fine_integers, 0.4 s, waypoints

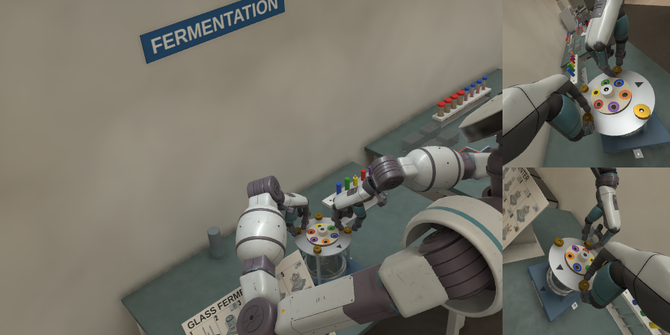R 559 -40 212, 2 -1 -100, 84 55 2, 10, tips 16 37 152, 23 81 154, 9 54 80. L 675 81 212, 0 0 -100, -21 98 0, 10, tips 23 -37 152, 29 -81 155, 9 -55 83. Base. Camera -386 929 1378, 70 -46 -55, -61 -78 -12
55894,-4003,21233,14857,27386,66,970,1636,3735,15235,2331,8128,15446,879,5363,8031,67481,8125,21246,3354,-31192,-3,1029,2279,-3708,15225,2936,-8101,15484,885,-5452,8278,0,0,0

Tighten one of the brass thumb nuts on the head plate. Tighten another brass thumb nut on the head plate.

56074,-4029,21343,4743,31000,179,1383,1842,3401,15234,2287,8331,15446,879,5363,8331,67451,8235,21072,13838,-28354,40,1275,2297,-3546,15230,2975,-8324,15478,887,-5452,8290,-1,4,-1
